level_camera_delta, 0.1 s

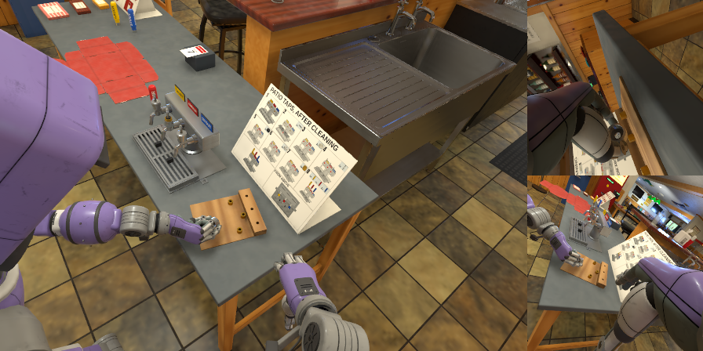R 107 628 243, -3 98 18, -14 -18 97, 96, tips 15 -12 123, 21 106 124, 4 106 125, -12 107 122. L -71 821 524, 65 33 69, -73 0 68, 14, tips 16 -29 124, 15 -70 125, 7 -45 63, -10 -43 56. Base. Camera 857, 8 75 66, 99 -10 0

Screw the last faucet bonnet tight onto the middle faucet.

R500500500 L500510500503500497486t500494499i501506499m500500500r500500500
